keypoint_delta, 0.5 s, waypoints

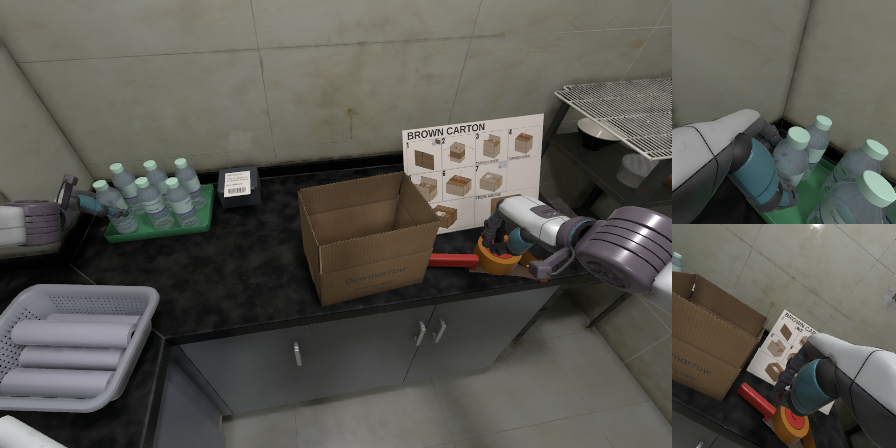R 318 495 425, -4 96 27, -16 -27 95, 0, tips 20 52 152, 31 66 155, 6 65 154. L -611 605 650, 35 73 59, 87 -1 -50, 49, tips 21 -21 153, 30 -91 155, 6 -90 155. Base. Head 20 46. Camera 702, 0 72 70, 100 0 0

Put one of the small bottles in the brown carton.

R500500499t500502499i500498499m500500500 L523390488489504497521500491t502485498i500509498m500505499 B500500500
